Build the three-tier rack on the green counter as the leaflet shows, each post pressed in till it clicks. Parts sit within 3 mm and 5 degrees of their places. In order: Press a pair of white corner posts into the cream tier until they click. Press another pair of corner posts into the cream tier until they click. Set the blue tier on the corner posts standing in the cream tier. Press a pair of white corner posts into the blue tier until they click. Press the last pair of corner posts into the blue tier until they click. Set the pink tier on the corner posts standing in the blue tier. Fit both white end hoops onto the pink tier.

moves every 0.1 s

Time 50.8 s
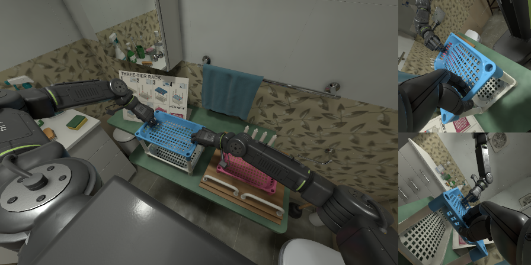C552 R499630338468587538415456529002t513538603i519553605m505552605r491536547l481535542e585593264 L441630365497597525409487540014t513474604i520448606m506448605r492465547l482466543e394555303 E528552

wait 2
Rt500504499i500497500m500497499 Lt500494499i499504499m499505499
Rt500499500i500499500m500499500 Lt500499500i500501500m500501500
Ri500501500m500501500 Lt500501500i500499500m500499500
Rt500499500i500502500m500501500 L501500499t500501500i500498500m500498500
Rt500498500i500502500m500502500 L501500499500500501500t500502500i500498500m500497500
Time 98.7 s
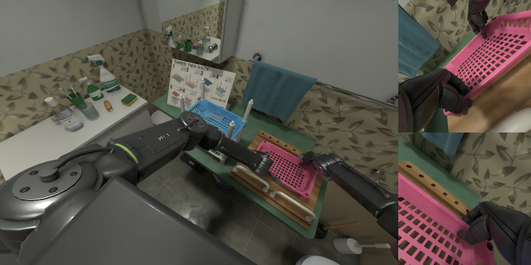C552 R627665332491599507562500578000t513531604i519544605m505542605r492534551l482533546e608586244 L573664326500600501438501422003t512471604i519458603m506453605r492466551l482466546e492587318 E528552

R497452500e518475489 L498452500e494473517
R495443501e518471490 L496444501r500500498l500500498e493467519
R492438502r500501498l500501499e517470491 L493439502e489464520
R488435505e513471494 L489436505e485463520
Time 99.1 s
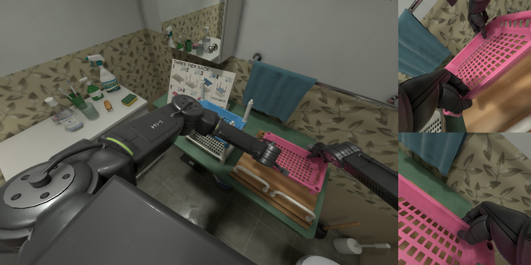C552 R625645333491599507562500578000t512531604i519544605m505542605r492534548l482534544e615577240 L572645326501600501438501422003t512471604i519458603m506453605r492467549l482466544e488577325 E528552

R485435506e510472497 L485435507m499510495r500499499l500499499e482462519
R482434508e507473501 L483434508e481461517
R482435507r500501499l500501499e505474503 L483434508e480459515
R482435508e503474505 L483434507e483452511
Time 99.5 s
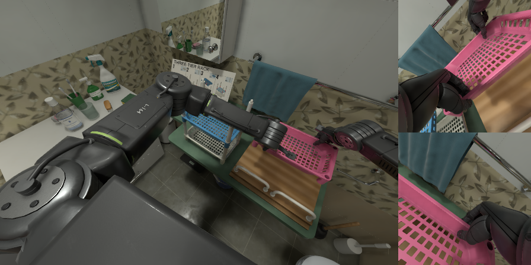C552 R620622335491599507562500578000t512531604i519544605m505542605r492535547l482535543e618567239 L567623329501600501438501422003t512471604i518459603m506453605r492466548l482465543e481563331 E528552

R482435508e501474507 L483434507t503488496r500499499e484443508
R482435508e499474509 L483434507e484439504
R482435508e498474511 L482435508e484436499
R481435508e496473513 L482434508e480445497
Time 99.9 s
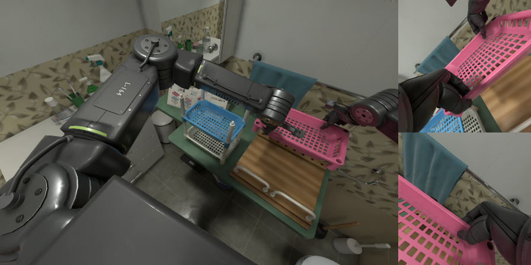C552 R614600338491599507562500578000t512531604i519544605m505542605r492536547l482535543e618558241 L561600332501600501438501422003t512471603i518459603m506453605r492465548l482465543e475543333 E528552

R475440511 L476439511r499499499e472456497
R466447516e487472524 L467447516e463461496
R455462522e482468530 L456462522e454471497
R448478525e477469534 L448477526e448485498
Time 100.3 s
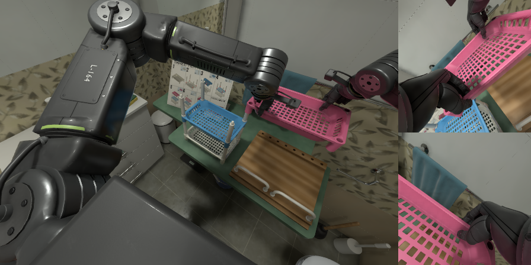C552 R603583345491599507562500578000t512531604i519544605m505542605r492536547l482535543e615547249 L550583338500600501438501422003t512471604i518459603m506454605r491464547l482465543e462528333 E528552

R445491527e472472535 L445490527e445498499
R444498528e469482536 L444498528
R445500527e467490536 L445501527
R446501526e464491535 L446501526
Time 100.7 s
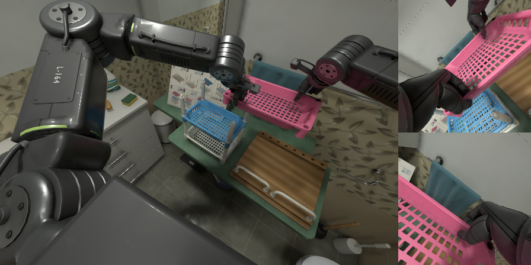C552 R584582354491599506562501578000t512531604i519544605m505542605r492536547l482535543e605539260 L531582347501600500438501422003t512471603i518459603m506453605r491464547l482465543e443529331 E528552

R446502526e461491534 L446501526e450520491
R446502526e458494533 L446501526e451520488
R446502526e455500532 L446502526t504488497i500502500e454519485
R446502526e452504531 L446502527500499501500e457515482
